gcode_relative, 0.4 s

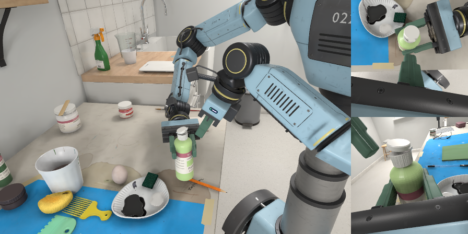R 420 -160 121, 45 89 -9, 89 -46 0, 42. L 382 -133 187, 25 -38 -89, -84 -54 -1, 0. Camera 675 268 506, -43 -77 -48, -85 52 -7

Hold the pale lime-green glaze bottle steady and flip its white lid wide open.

T1 G91 G1 X-0.2 Y1.4 Z0.3 A0.1 B0.0 C0.3 S36.4
T2 G91 G1 X0.5 Y-0.5 Z-1.3 A0.0 B0.0 C0.0 S0.4
